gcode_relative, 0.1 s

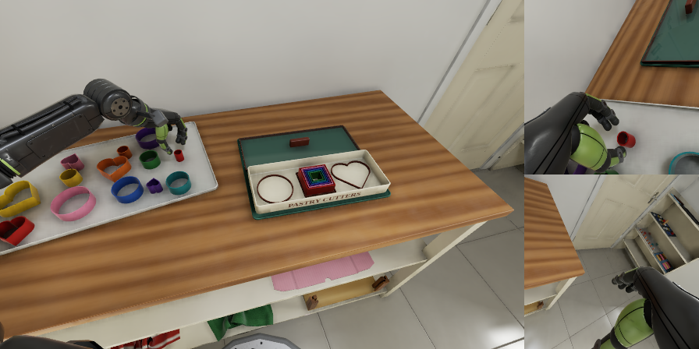R 329 -483 271, 1 0 -100, 87 -49 1, 96, tips 15 -12 123, 21 106 124, 4 106 125, -13 107 122, -28 104 102. L 566 346 61, 0 0 -100, -97 26 0, 32, tips 15 -23 125, 24 -70 125, 7 -70 125, -10 -40 66, -21 -39 60. Base. Head 10 48. Camera 98 13 516, 66 12 -75, 17 -98 0

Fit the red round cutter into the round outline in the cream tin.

T2 G91 G1 X0.2 Y0.0 Z-7.0 A0.0 B0.0 C0.0 S32.1
